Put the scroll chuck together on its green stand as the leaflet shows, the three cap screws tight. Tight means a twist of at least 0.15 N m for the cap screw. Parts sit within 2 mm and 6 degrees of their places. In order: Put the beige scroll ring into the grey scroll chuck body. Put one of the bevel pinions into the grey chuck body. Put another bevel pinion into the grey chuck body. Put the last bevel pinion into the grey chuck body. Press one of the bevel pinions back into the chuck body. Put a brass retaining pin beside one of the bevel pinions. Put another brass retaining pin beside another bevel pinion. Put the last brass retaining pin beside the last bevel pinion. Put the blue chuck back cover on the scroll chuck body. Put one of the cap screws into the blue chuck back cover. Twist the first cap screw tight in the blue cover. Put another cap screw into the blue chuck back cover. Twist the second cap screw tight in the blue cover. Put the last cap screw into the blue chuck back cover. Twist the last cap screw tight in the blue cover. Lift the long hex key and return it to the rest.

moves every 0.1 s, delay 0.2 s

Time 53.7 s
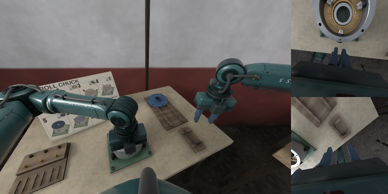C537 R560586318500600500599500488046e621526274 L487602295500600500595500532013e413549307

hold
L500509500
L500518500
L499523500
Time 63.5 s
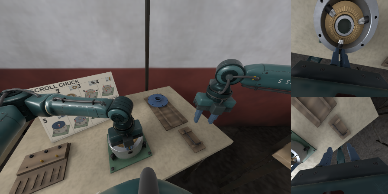C537 R560587318500600500599500488046e621526274 L483607302500600501593500537007e408552305

hold
hold
hold
L499492500
L497486500
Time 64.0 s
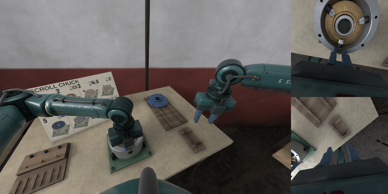C537 R560587318500600500599500488046e621526274 L483608302500600501593500537017e408552305

L488488499
L477492499
L462493499
L450493497
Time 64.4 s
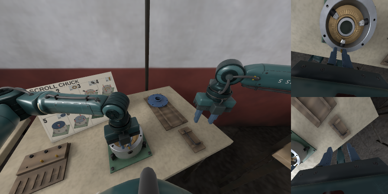C537 R560587318500600500599500488046e621526274 L478603302500600501593500537017e403549302

L443495496
L440499497499500500503e449493444
L439506497
L439512497
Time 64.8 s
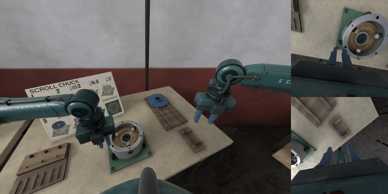C537 R560587318500600500599500488046e621526274 L457601301501600501593499537017e387548288

L440517496500500501500
L441519496500500501504
L442519497
L442519497
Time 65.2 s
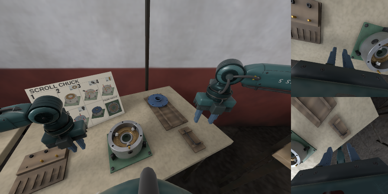C537 R560587318500600500599500488046e621526274 L431606299501600500593499537023e370547260

L441520497
L442519497500500501504
L446517497
L452515497
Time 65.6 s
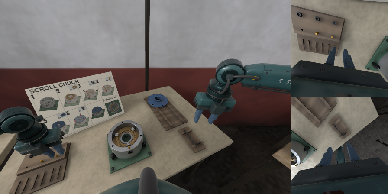C537 R560587318500600500599500488046e621526274 L402616298500600500593500537028e366544234

L465512498
L478508499
L489503499
hold
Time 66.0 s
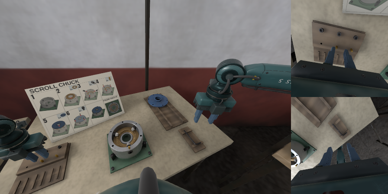C537 R560587318500600500599500488046e621526274 L386621297500600500593500537028e367543229

hold
L501500501
L501501501500500500493
L500506501
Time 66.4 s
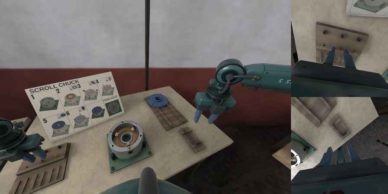C537 R560587318500600500599500488046e621526274 L385621297500600500593500537028e366542228

L500510501500500500490
L500511500
L500510500
L500506500
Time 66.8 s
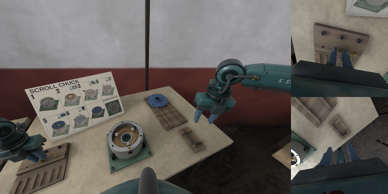C537 R560587318500600500599500488046e621526274 L385625297500600500593500537017e366543230

L500502500
hold
hold
L500500500500500500483
hold
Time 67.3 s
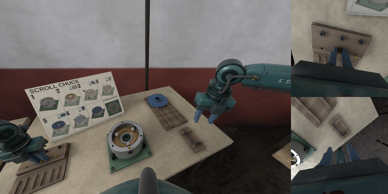C537 R560587318500600500599500488046e621526274 L385626297500600500593500537017e366543230

hold
hold
hold
hold
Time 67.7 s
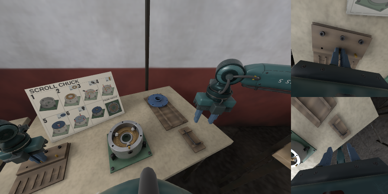C537 R560587318500600500599500488046e621526274 L385626297500600500593500537007e366543230

L501492501
L503485501
L511485504
L522487508
L535485513
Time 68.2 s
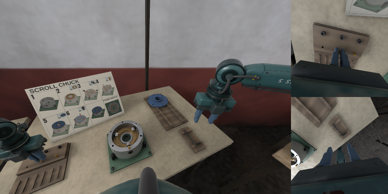C537 R560587318500600500599500488046e621526274 L386622297500600500593500537007e366543230

L545482516
L551480518
L553478520e503507544
Re500499500 L553478520e508503549
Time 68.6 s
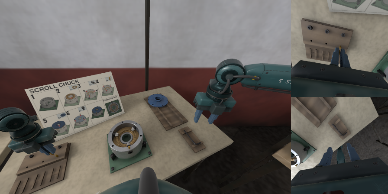C537 R560587318500600500599500488046e621526274 L400616302500600500593500537007e366545238

L554479519e512500552
L553479519
L554478520
L554480520
